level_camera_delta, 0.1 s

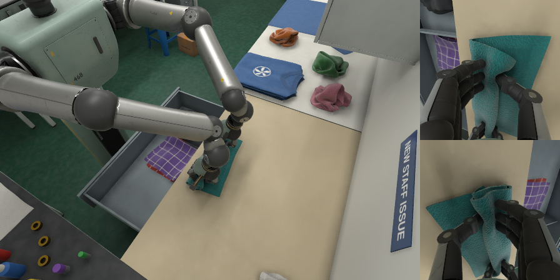R -65 773 388, -26 95 17, -83 -31 47, 17, tips 0 -19 145, 23 16 146, 0 16 146, -23 16 147. L 14 773 547, -29 95 14, 83 32 -46, 17, tips 0 19 145, 23 -16 147, 0 -16 147, -23 -16 146. Base. Camera 1592, -4 81 59, 100 4 0

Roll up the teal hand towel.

R503500499499500499506t500497500i500503500m500504500r500503500 L503500498499500498506t500503500i500496500m500496499r500497500 B500500500
